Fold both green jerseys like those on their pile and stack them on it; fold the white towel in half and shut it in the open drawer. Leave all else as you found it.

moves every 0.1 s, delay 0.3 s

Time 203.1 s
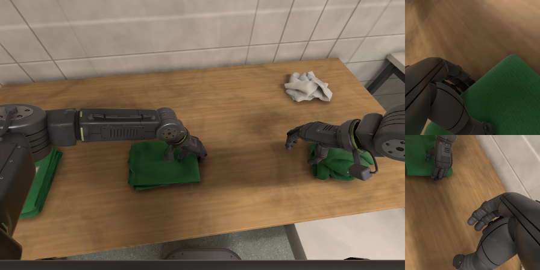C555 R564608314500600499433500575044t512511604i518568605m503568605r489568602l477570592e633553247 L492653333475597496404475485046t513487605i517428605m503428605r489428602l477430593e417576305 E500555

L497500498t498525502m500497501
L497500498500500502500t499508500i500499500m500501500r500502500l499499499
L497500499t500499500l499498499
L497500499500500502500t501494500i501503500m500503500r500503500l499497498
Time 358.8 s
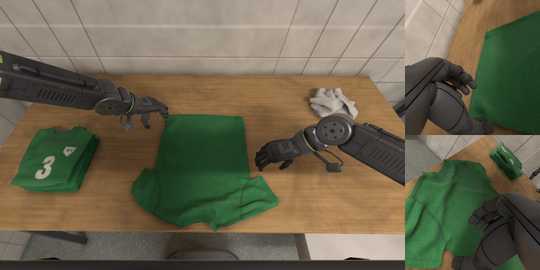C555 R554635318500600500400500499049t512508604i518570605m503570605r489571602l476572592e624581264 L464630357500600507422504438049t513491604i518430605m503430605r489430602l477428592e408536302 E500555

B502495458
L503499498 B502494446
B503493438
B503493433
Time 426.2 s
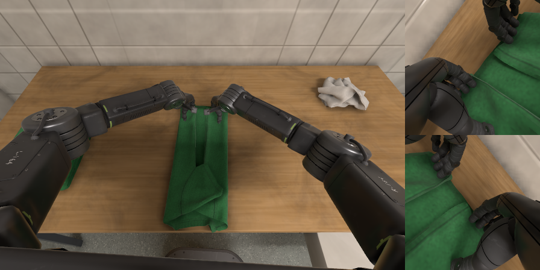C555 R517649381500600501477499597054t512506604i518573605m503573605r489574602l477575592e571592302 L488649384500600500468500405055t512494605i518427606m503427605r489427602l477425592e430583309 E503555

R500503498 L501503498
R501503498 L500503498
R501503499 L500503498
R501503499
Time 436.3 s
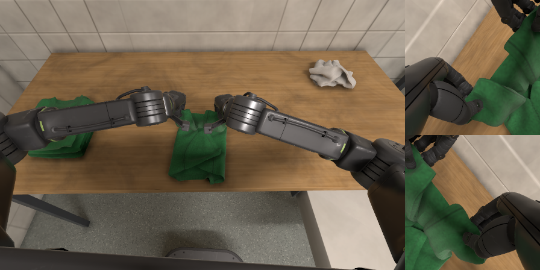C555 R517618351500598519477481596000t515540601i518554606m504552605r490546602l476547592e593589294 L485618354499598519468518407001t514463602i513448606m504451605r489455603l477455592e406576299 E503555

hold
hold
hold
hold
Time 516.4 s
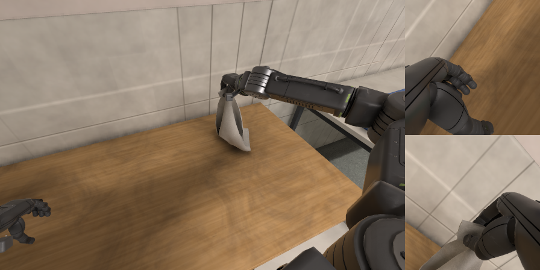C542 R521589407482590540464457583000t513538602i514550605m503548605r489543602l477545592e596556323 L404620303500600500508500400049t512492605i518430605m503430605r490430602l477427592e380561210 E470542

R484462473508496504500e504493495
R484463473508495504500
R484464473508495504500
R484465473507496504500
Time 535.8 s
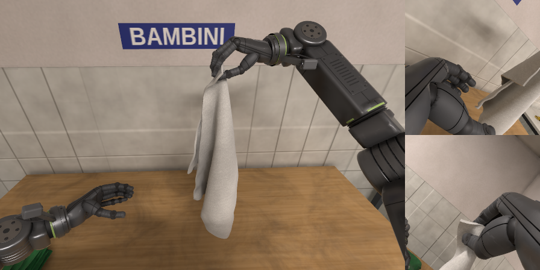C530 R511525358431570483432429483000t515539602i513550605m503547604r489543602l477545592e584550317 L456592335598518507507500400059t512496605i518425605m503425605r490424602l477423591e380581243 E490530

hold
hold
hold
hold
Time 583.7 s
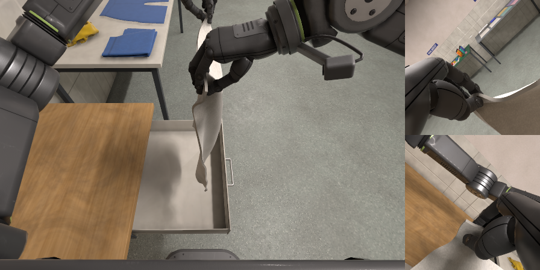C555 R505555313463593500407463499000t514538602i513550605m503548604r489543602l477545592e611545295 L504555371537593506407537498000t516460602i520453606m503457603r490459602l477458591e429552313 E500555

hold
hold
hold
hold
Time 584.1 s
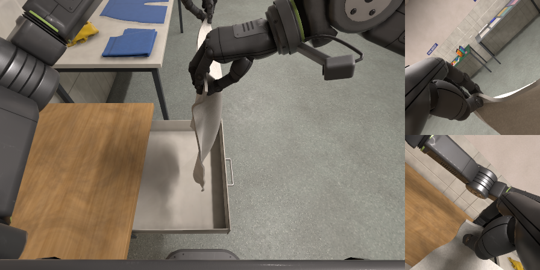C555 R505555313463593500407463499000t514538602i513550605m503548604r489543602l477544592e611545295 L504555371537593506407537498000t516460602i520453606m503457603r490459602l477458591e429552313 E500555

hold
hold
hold
hold
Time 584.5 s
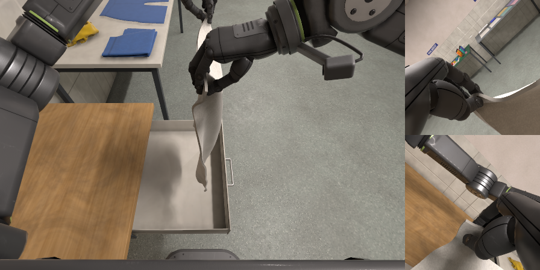C555 R505555313463593500407463499000t514538602i513550605m503548604r489543602l477544592e611545295 L504555371537593506407537498000t516460602i520453606m503457603r490459602l477458591e429552313 E500555

hold
hold
hold
hold
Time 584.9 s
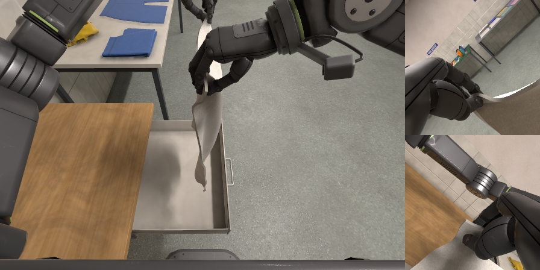C555 R505555313463593500407463499000t514538602i513550605m503548604r489543602l477544592e611545295 L504555371537593506407537498000t516460602i520453606m503457603r490459602l477458591e429552313 E500555

R500501499 L500501498
R500505499e499507501 L500505498e502506501
R499512498e499514501 L499512498e502513501
R499520498e499521501 L499520499e502521501
R499527499e499526501 L499527499e501526501
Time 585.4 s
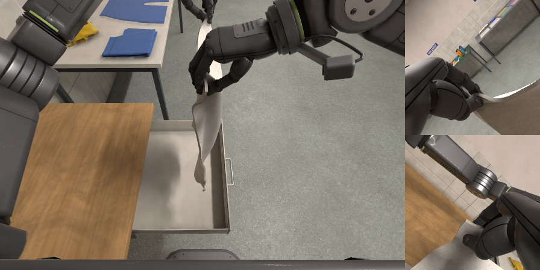C555 R505555313463593500407463499000t514538602i513550605m503548604r489543602l477544592e611546294 L504555371537593506407537498000t516460602i520453606m503457603r490459602l477458591e429552313 E500555

R500531499e500529500 L500531499e501529500
R500531499e500530500 L500531498e501530500
R500528498e499529501 L499528498e501529501
R499526498e499527501 L499525498e502526501
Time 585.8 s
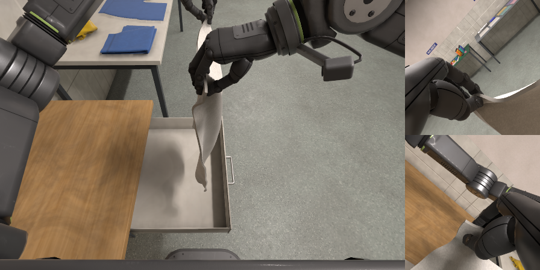C555 R505556313463593500407463499000t514538602i513550605m503548604r489543602l477544592e611547294 L504556371537593506407537498000t516460602i520453606m503457603r490459602l477458591e429554313 E500555

R499526498e499528501 L499526499e502526501
R499527498e499529501 L499527499e503527501
R500527499e499529501 L500527499e503528501
R500526499e499527501 L500525498e503527501
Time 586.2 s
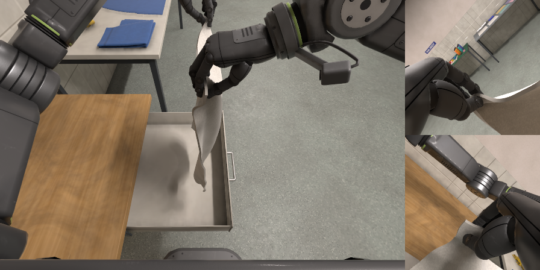C555 R505557313463593500407463499000t514538602i513550605m503548604r489543602l477544592e611547294 L504557371537593506407537498000t516460602i520453606m503457603r490459602l477458591e429554313 E500555

R500523499e499524501 L500522498e502523501
R500521498e499522501 L499521498e501522501
R499519498e499521501 L499519498e502520501
R499516499e499520501 L499516499e503519501
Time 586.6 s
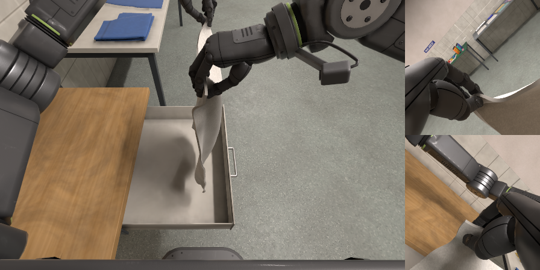C555 R505557313463593500407463499000t514538602i513550605m503548604r489543602l477544592e611546294 L504557371537593506407537498000t516460602i520453606m503457603r490459602l477458591e429553313 E500555

R499511499e498515501 L500510499e503513502
R500505499
L500501498
hold
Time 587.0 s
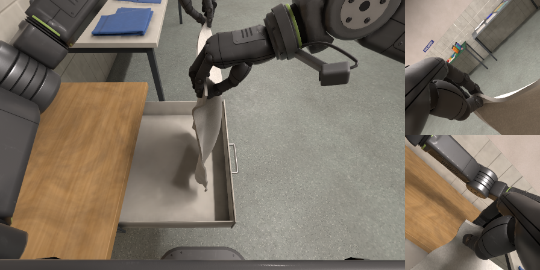C555 R505556313463593500407463499000t514538602i513550605m503548604r489543602l477544592e611546295 L504556372537593506407537498000t516460602i520453606m503457603r490459602l477458591e429553314 E500555

hold
hold
hold
hold
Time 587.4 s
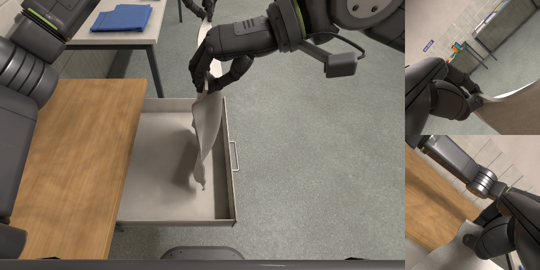C555 R505555313463593500407463499000t514538602i513550605m503548604r489543602l477544592e611545295 L504554371537593506407537498000t516460602i520453606m503457603r490459602l477458591e429551314 E500555

hold
R503500499 L504500498
R508500499 L509500499
R514501499500499499500 L515501499
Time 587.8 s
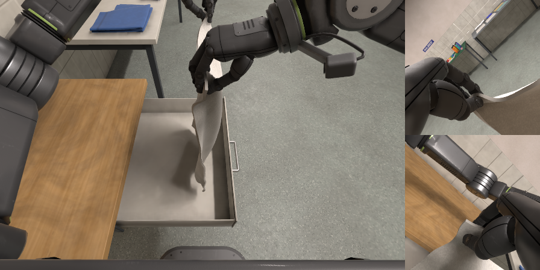C555 R505555313463593500407463499000t514538602i513550605m503548604r489543602l477544592e611545294 L504554371537593506407537498000t516460602i520453606m503457603r490459602l477458591e429551314 E500555

R518502498 L520502500
R519504498 L521504500
R517506499500499498500 L521506499
R514507499 L516507499
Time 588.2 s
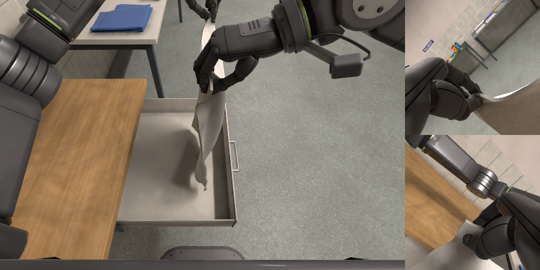C555 R509555313463593499407463499000t514538602i513550605m503548604r489543602l477544592e613546292 L508555372537593506407537498000t516460602i520453606m503457603r490459602l477458591e433551314 E500555

R509507499500499498500 L511508499
R504509499500499498500 L504509499
R499511499500500497500 L499511498
R494514498500500497500 L494514498501500499500
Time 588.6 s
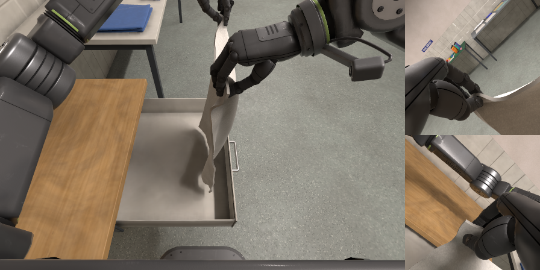C555 R514557313465593499407464498000t514538602i513550605m503548604r489543602l477544592e616548289 L514557372537593506407537498000t516460602i520453606m503457603r490459602l477458591e437552315 E500555

R490515498500500497500 L489516499
R486517499501500497500 L486517499
R484518499501500496500m500493497 L484518498501500500500
R483517498e488500513 L482517498
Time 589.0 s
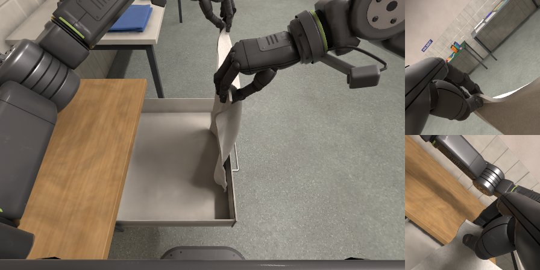C555 R515561313467594499406467498000t514538602i513550605m503548604r489543602l477544592e616549289 L515561372537593506407537498000t516460602i520453606m503457603r490459602l477458591e436554315 E500555

R483514498500500497500e488498513 L482515498
R483511498500500497500t503523487m501493497e488497513 L482511498501499500500
R484508498500500497500 L483508498
R484506498 L482506498501500501500
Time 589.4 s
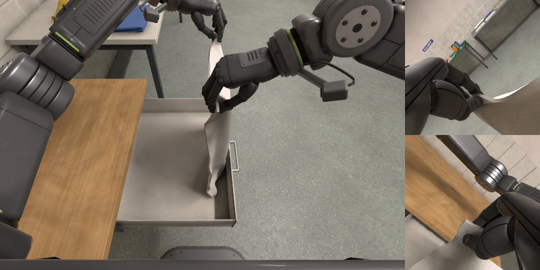C555 R510567313471596499404471497000t514538602i513550605m503547604r489543602l477544592e613550293 L510567372537592507407538498000t516460602i520453606m503457603r490459602l477458591e431559314 E500555

R483505499501500498500i503480492 L482505498
R483505499500500498500 L482505498
R482504499500501497500r500499500 L482504498500500501500
R482504499i500479491 L481504498501500501500e488500495
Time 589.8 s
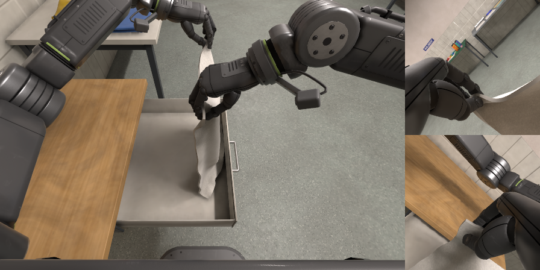C555 R504571312474597499403474497000t514538602i514550606m503547604r489543602l477544592e607548298 L503571372537593509407537498000t516460602i520453606m503457603r490459602l477458591e425562312 E500555

R481503498501500498500t501524486l500499500 L481503498501500501500
R480503498501500498500 L480503498501500502500
R480503498501500498500 L480503499
R480503498500500498500 L479503499500499502500
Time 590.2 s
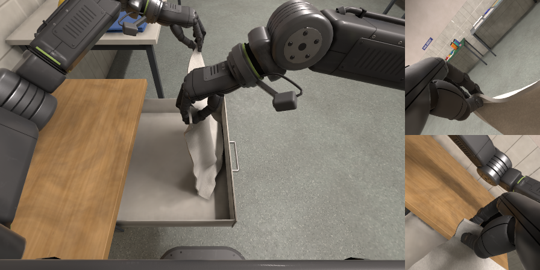C555 R498573313477597499403477498000t516538602i517550606m503544604r489542603l477544592e602547303 L497573371536593509407536498000t516460602i520453606m503457604r490459602l477458591e421563310 E500555

R479503498500500498500 L478502498500499502500
R478502498500500498500m501495498 L478502498501500502500
R478501498e477493511 L478501498501500502500
R479500498500500498500 L479501498501500502500
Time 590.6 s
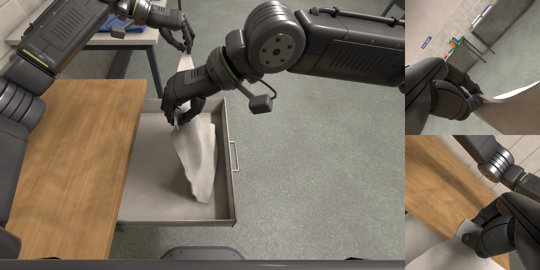C555 R491574312480598499402480497000t515539602i516550606m503544603r489542602l477543592e595546307 L490574371534593510406534498000t516460602i520453606m503457604r490459602l477458591e417563308 E500555

R481500499 L480500498500500502500e490492496
R484500498 L484500498500500502500e491492496
R488499499 L488499499e493491497
R494499498501500500500 L493499499
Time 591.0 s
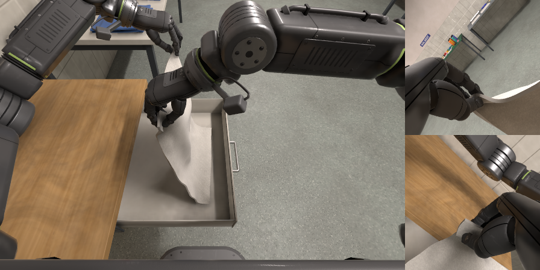C555 R484575312482598499402482497000t515539602i516550606m504544604r489542602l477543592e589544310 L483575371532594511406533498000t516460602i520453606m503457604r490459602l477458591e414564306 E500555

R498499499
hold
L501499498
hold
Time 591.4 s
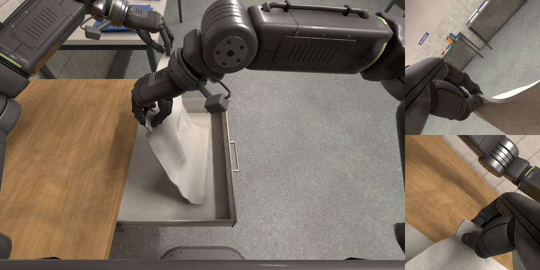C555 R480575312483598499402483497000t515539602i516550606m504544604r489542602l477543592e584543312 L478575371531594511405531497000t516460602i520453606m503457604r490459602l477458591e411561304 E500555

hold
hold
hold
R502500499 L502499499
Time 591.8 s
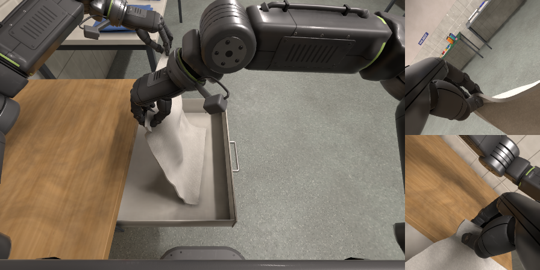C555 R479575312483598500402483497000t515539602i516550606m504544604r489542602l477543592e584543312 L478575371531595511405531498000t516460602i520453606m503457604r490459602l477458591e411561304 E500555

L503499499
hold
hold
hold
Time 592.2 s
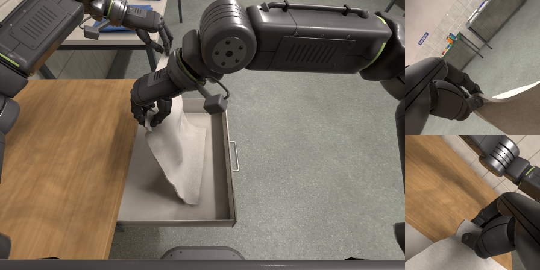C555 R480575312483598500402483497000t515539602i516550606m504544604r489542602l477543592e584543312 L478575371531595511405531498000t516460602i520453606m503457604r490459602l477458591e411561304 E500555

hold
hold
hold
hold
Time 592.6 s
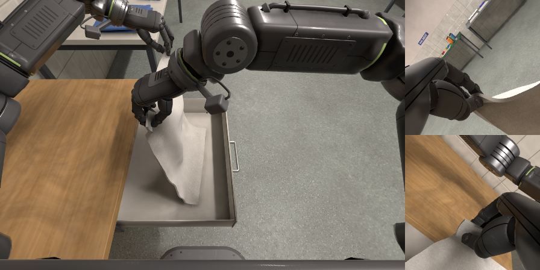C555 R480575312483598500402483497000t515539602i516550606m504544604r489542602l477543592e584543312 L478575371531595511405531497000t516460602i520453606m503457604r490459602l477458591e411561305 E500555

hold
hold
hold
hold
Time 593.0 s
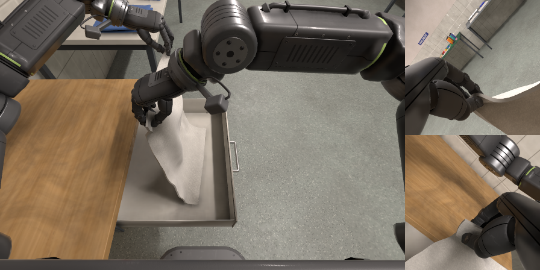C555 R480575312483598500402483497000t515539602i516550606m504544604r489542602l477543592e584543312 L478575371531595511405531498000t516460602i520453606m503457604r490459602l477458591e411561305 E500555

hold
R499501498 L499501498
R497504498500501499500 L498503498501500501500
R494507498 L496506499
R491509498500501498500 L494508499501501501500
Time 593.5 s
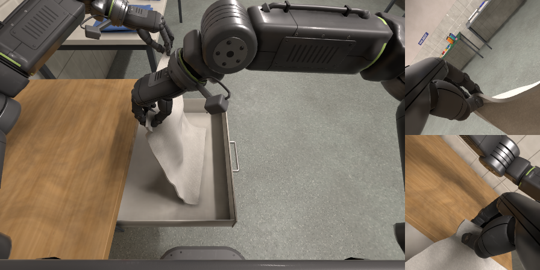C555 R480575312483598500402483497000t515539602i516550606m504544604r489542602l477543592e584543312 L478575371531595511405531498000t516460602i520453606m503457604r490459602l477458591e411561305 E500555

R490511498500501498500 L493511500501501502500
R489513498500501498500 L492512499501501502500
R488514498500502498500 L492513499501501502500
R488515498 L492513499501501502500
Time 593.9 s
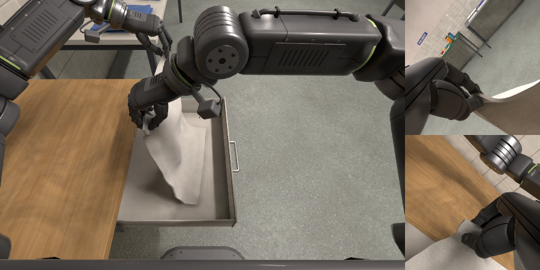C555 R477578312485599500401485498000t515539602i516550606m504544604r489542602l477543592e581543313 L476578371530595512405530499000t516460602i520453606m503457604r490459602l477458591e410562304 E500555

R489514498501501498500 L492513499501501503500
R489515498501501498500 L493513500501501503500
R490515498 L493514500501501503500
R490515498500501499500 L493514500
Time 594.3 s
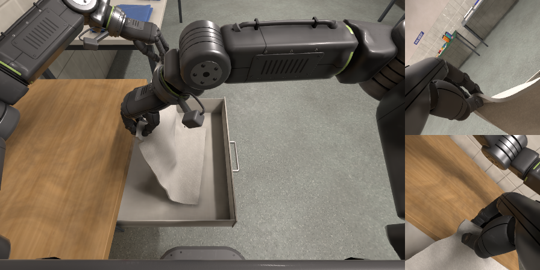C555 R473583312487599500401487500000t515539602i516550606m504544604r489542602l477543592e577544314 L474582371528595512404528500000t516459602i520452606m503457604r490459602l477458591e409563303 E500555

R490515498500502499500e487504503 L493515499501501502500
R490515498500502498500e487503503 L494514499501501503500
R490515498e487502502 L494514499501501503500
R491515498500501499500e488506502 L494515499501501503500e500502500
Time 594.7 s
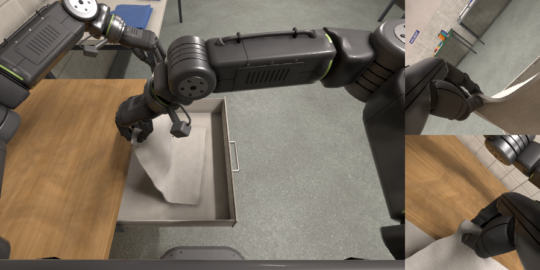C555 R469589311489599500401489501000t515539602i516550606m504544604r489542602l477543592e571546316 L470588372525596513403525501000t516459602i520452606m503457604r490459602l477458591e408565302 E500555

R492515499500501499500 L494515500500501503500
R492515498500501499500 L494514500500501503500
R492517498500501499500 L495516499500501503500
R492516498501501499500 L495516499501501503500
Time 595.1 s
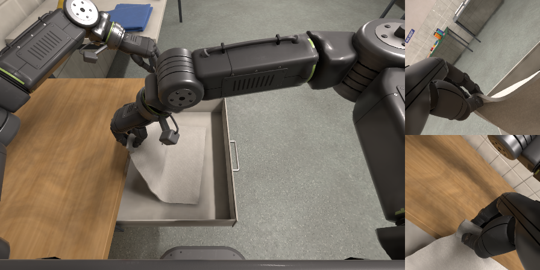C555 R466593311491600500400491503000t515539602i516550606m504544604r489542602l477543592e568546316 L468592372522597514403522503000t516459602i520452606m503457604r490459602l477458591e408566302 E500555

R493516499501501499500 L495516500501501504500
R493516498500501499500 L495516500501501504500
R493517498500501499500 L495516500500501504500
R493517498500501499500 L495516500500501504500
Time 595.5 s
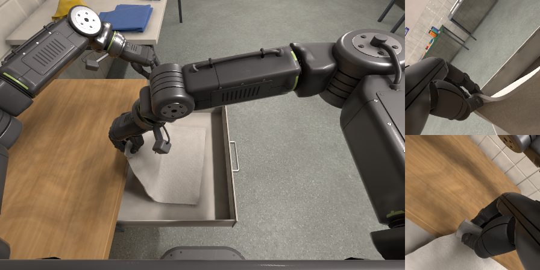C555 R462601311493600500400493504000t515539602i516550606m504544604r489542602l477543592e563550317 L466599372519597514402518504000t516459602i520452606m503457604r490459602l477458591e408568301 E500555

R493517498500501499500 L496516500500501504500
R494517498 L496516499500501504500
R495515499501501500500 L497516499501501504500
R496514498501501500500 L497515499501501504500
